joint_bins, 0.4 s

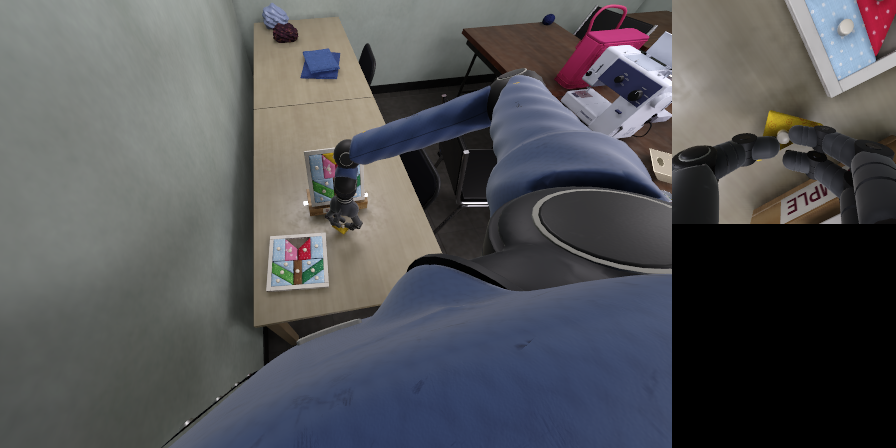R joints 67 55 -104 109 -63 -23 107, 576 -343 41, 0 0 -100, 84 55 0, 6, tips 0 -16 158, 15 14 160, -15 10 160. Torso joints 902. Base. Head -30 58. Camera 116 -44 928, 46 -26 -85, -50 -87 0

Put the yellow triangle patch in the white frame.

134 98 131 128 111 128 164 4 128 128 128 128 128 128 128 128 128 129 128 128 128 128 128
